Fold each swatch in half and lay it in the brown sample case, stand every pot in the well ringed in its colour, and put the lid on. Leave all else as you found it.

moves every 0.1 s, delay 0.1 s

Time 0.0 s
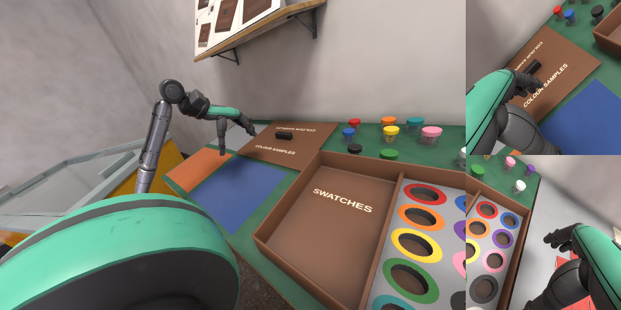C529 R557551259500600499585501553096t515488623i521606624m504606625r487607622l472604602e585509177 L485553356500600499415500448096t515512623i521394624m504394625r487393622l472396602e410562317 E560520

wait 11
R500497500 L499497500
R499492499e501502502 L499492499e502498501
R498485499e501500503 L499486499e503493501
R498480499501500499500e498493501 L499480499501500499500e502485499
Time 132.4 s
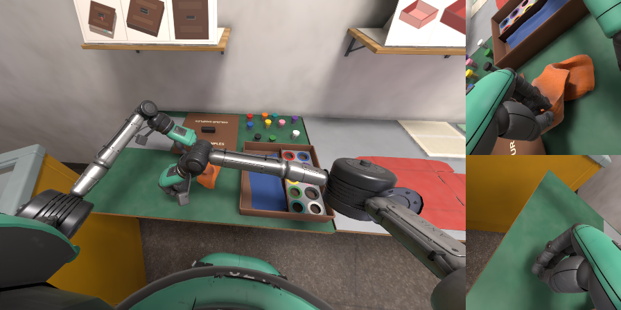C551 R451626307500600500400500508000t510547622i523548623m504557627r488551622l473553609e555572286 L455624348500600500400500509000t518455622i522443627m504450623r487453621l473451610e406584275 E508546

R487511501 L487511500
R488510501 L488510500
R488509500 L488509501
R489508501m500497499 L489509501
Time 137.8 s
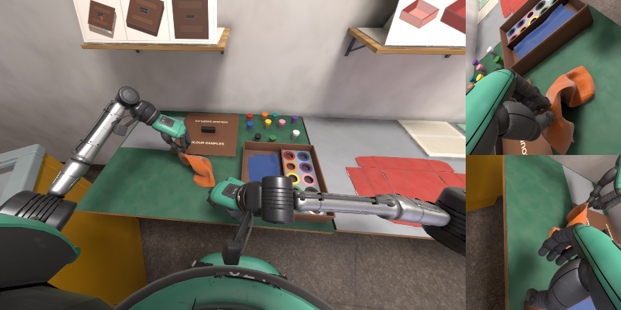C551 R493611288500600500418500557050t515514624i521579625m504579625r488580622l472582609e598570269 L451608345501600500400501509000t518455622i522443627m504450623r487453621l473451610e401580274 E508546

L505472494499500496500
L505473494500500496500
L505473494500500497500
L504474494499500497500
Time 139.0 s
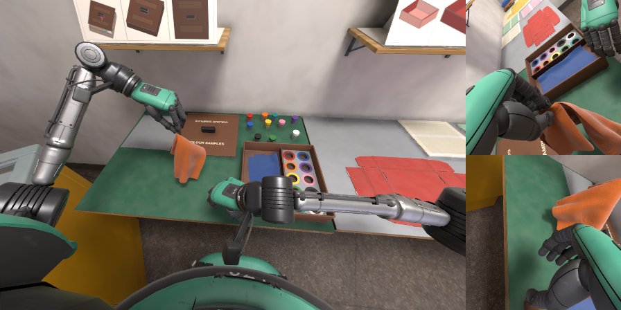C551 R493611288500600500418500557050t515514624i521579625m504579625r488580622l472582609e598570269 L456578338514599499401514509000t518455622i522443627m504450623r487453621l473451610e399575277 E508546

L502485496500500498500
L502487497500500498500
L501492498
hold
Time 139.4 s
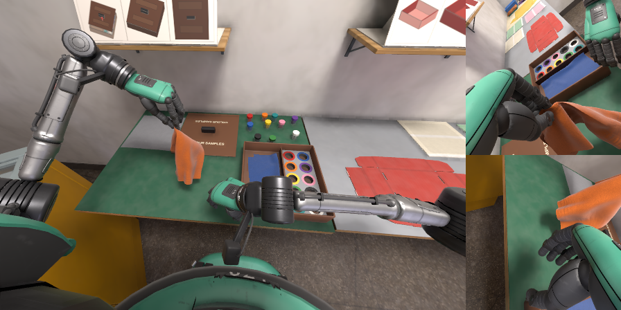C551 R493611288500600500418500557050t515514624i521579625m504579625r488580622l472582609e598570269 L457571336517599499402517509000t518455622i522443627m504450623r487453621l473451610e397572278 E508546

hold
hold
hold
hold
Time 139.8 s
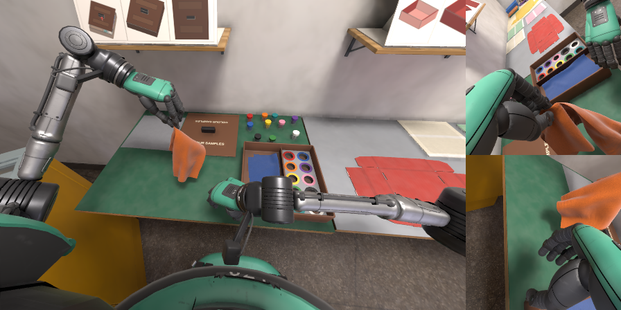C551 R493611288500600500418500557050t515514624i521579625m504579625r488580622l472582609e598570269 L457571336517599499402517509000t518455622i522443627m504450623r487453621l473451610e397572278 E508546

hold
hold
hold
L500499500
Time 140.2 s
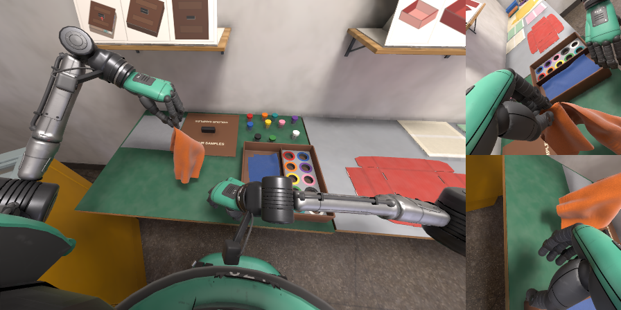C551 R493611288500600500418500557050t515514624i521579625m504579625r488580622l472582609e598570269 L457571336517599499402517509000t518455622i522443627m504450623r487453621l473451610e397572278 E508546

hold
hold
hold
hold
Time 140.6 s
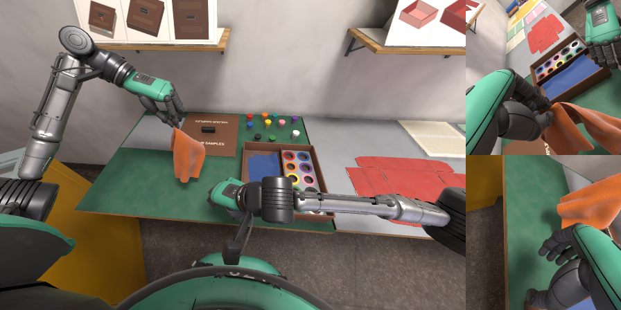C551 R493611288500600500418500557050t515514624i521579625m504579625r488580622l472582609e598570269 L457571336517599499402517509000t518455622i522443627m504450623r487453621l473451610e397572278 E508546

hold
L500500500500499500500
L500499500500496500500
L500499500500493500500
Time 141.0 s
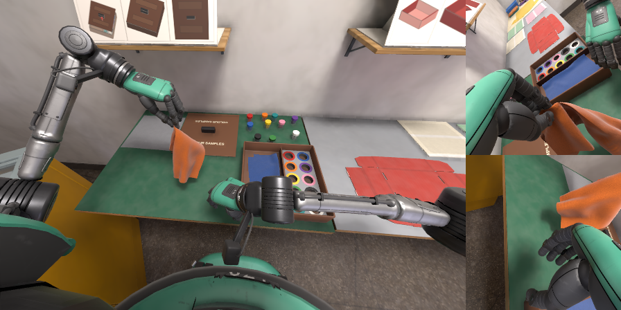C551 R493611288500600500418500557050t515514624i521579625m504579625r488580622l472582609e598570269 L457571336517599499402517508000t518455622i522443627m504450623r487453621l473451610e397572278 E508546

L500498500500490500500
L500498501500488500500
L500498501500487500500
L500498501500486500500
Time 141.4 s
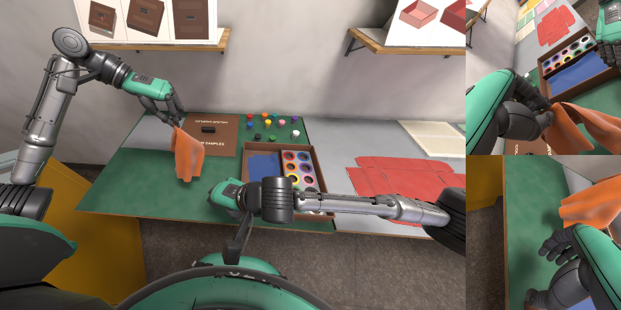C551 R493611288500600500418500557050t515514624i521579625m504579625r488580622l472582609e598570269 L457571336517599501402517493000t518455622i522443627m504450623r487453621l473451610e394573274 E508546

L500498501501485500500
L500498501501484500500
L500497501500483500500
L500497501500483500500
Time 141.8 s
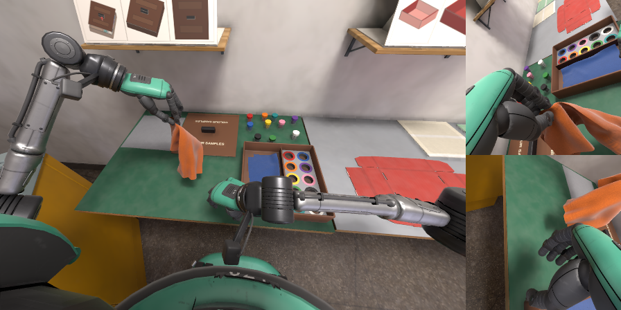C551 R493611288500600500418500557050t515514624i521579625m504579625r488580622l472582609e598570269 L457570337516599505406517472000t518455622i522443627m504450623r487453621l473451610e391573270 E508546

L501497502500482500500
L501498502500481500500
L501497501500480500500
L501497501501480500500
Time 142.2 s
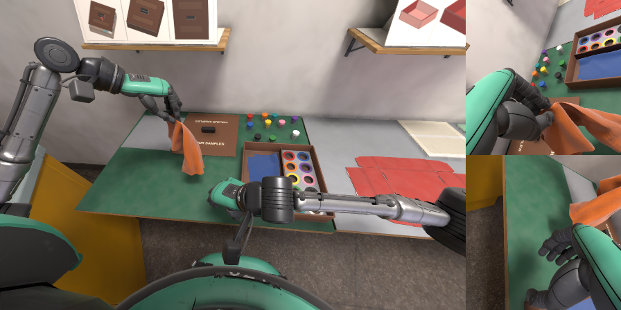C551 R493611288500600500418500557050t515514624i521579625m504579625r488580622l472582609e598570269 L457569338515599508414517451000t518455622i522443627m504450623r487453621l473451610e390573267 E508546

L501497501501480500500
L501498501500480500500
L501497502500481500500
L501497502501481500500
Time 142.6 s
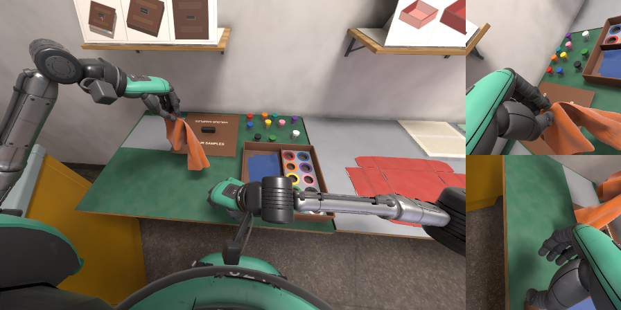C551 R493611288500600500418500557050t515514624i521579625m504579625r488580622l472582609e598570269 L458568339512599513432517429000t518455622i522443627m504450623r487453621l473451610e388572264 E508546

L500497502501481500500
L500498501500481500500
L501498501500482500500
L501498501500484500500
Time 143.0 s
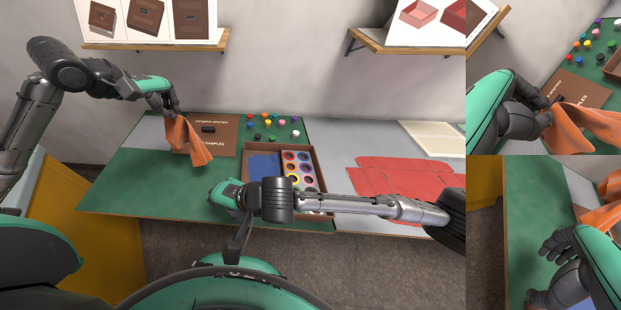C551 R493611288500600500418500557050t515514624i521579625m504579625r488580622l472582609e598570269 L457567340508598516454518413000t518455622i522443627m504450623r487453621l473451610e388571265 E508546

L501498502500485500500
L501498502500485500500
L501498501500486500500
L501498501500488500500
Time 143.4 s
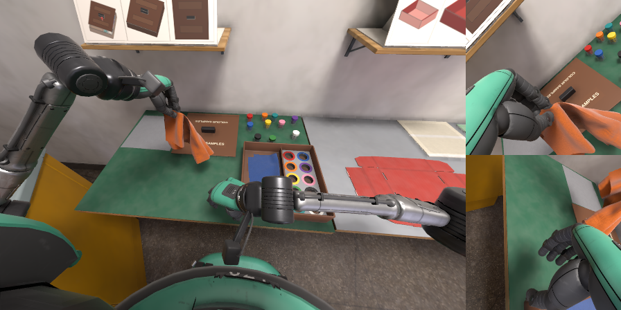C551 R493611288500600500418500557050t515514624i521579625m504579625r488580622l472582609e598570269 L458567340505598517475518405000t518455622i522443627m504450623r487453621l473451610e390571269 E508546

L501499500500490500500
L500499500500491500500
L500499500
L500499500500498500500
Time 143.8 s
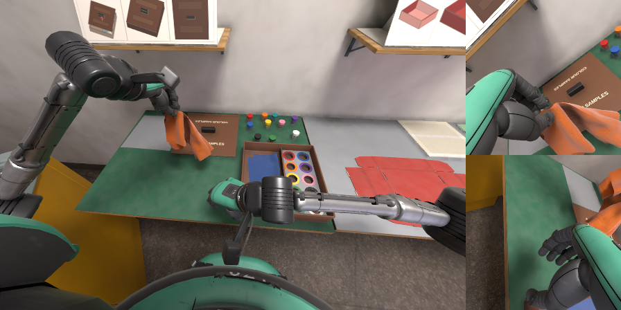C551 R493611288500600500418500557050t515514624i521579625m504579625r488580622l472582609e598570269 L458566341502598518491518402000t518455622i522443627m504450623r487453621l473451610e392571273 E508546

hold
hold
hold
hold
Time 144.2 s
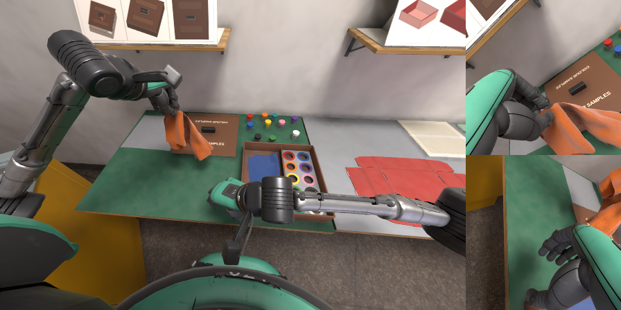C551 R493611288500600500418500557050t515514624i521579625m504579625r488580622l472582609e598570269 L458566341502598518492518402000t518455622i522443627m504450623r487453621l473451610e392571273 E508546

hold
hold
R501499502498501503500 L500498500500503500500
R501498505497502505500l500501500 L500497499500505500500
R502497507496503506500 L500496498500507500500
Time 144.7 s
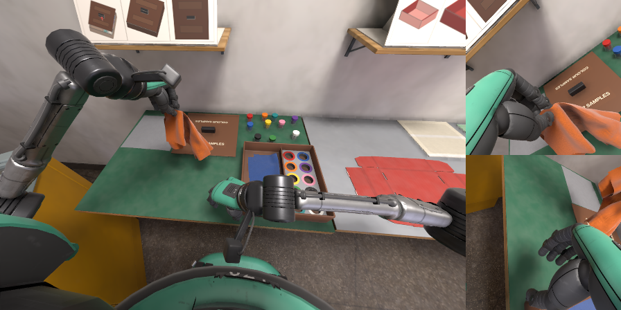C551 R493611289497600498419499558050t515514624i521579625m504579625r488580622l472582609e599570268 L458566341502598518488518402000t518455622i522443627m504450623r487453621l473451610e392571273 E508546

R502497508495503507500 L501496498500508499500
R502497509495503508500 L500495499501509499500
R502497509495504509500 L500495499501510499500
R502497509494504509500 L500494498501511499500
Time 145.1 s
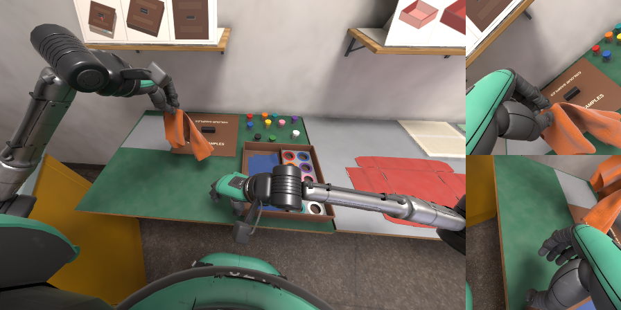C551 R493610292486599491422494562050t515514624i521579625m504580625r488580622l472582609e603570265 L458564340505598518476519405000t518455622i522443627m504450623r487453621l473451610e390570271 E508546

R502497510493504510500i500501500r500501500 L500494497500512499500
R502496511493504510500 L500494498500512499500
R502496512493505511500 L500493498501512499500
R502497512493505511500 L500493498501513499500
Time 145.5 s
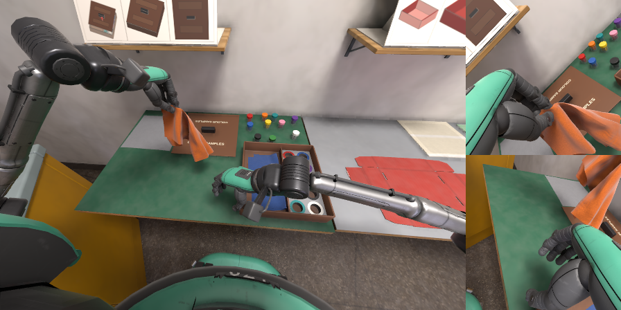C551 R494608296471594483427490568051t515514624i521580625m504580625r488581622l472582609e606569261 L458561339510598518460520410000t518455622i522443627m504450623r487453621l473451610e389570268 E508546

R502497512492505512500m500501500 L500493498501514499500
R502496512492505513500 L500493498501514499500
R503496513492506513500 L500492498501514498500
R503497513492506513500e505498495 L500492497501515498500
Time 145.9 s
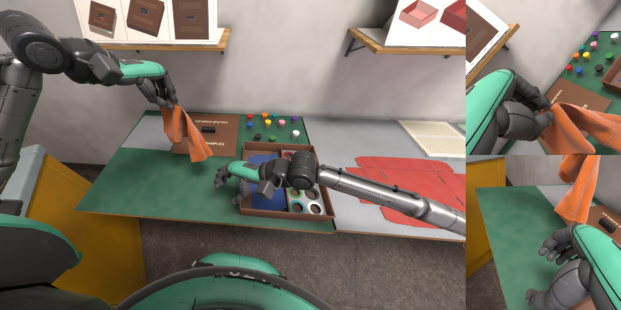C551 R494607301454585475435486574051t515514624i521580625m504580625r488581622l472582609e608569258 L458558338515598517444522420000t518455622i522443627m504450623r487453621l473451610e388570268 E508546

R503497513491506513500t500499500l500501500e504498496 L500492497501515499500
R503497514491506513500 L500492498501515499500
R502496513491505513500 L500492498500515499500
R502497513492505513500 L500493498500516498500
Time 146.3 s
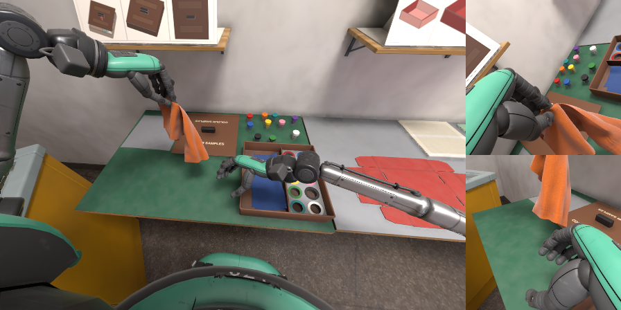C551 R494605305439574470443485581052t515513624i521580625m504580625r488581622l472583609e610569257 L459556337519597515430524433000t518455622i522443627m504450623r487453621l473451610e389570268 E508546

R502497513492506514500i500501500r500501500 L500492498501516498500
R502497513491506514500 L500492498501515499500
R502497513491506513500 L500492497501515499500
R502497513491506513500 L501493498501515499500
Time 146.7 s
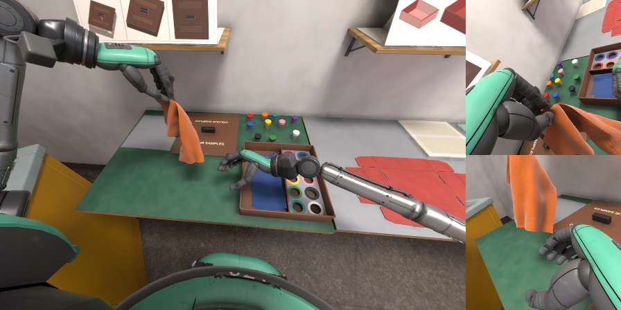C551 R494603311424557468452485587052t515513624i521581625m504580625r488581622l472583609e609572254 L459552336523597511417526450000t518455622i522443627m504450623r487453621l473451610e390570271 E508546

R502498512492506513500 L500493498501515499500
R502498511492505512500 L500492498500514499500
R501498511492505512500m500501500 L500493498500514499500
R501497511492505512500 L500493498501513499500
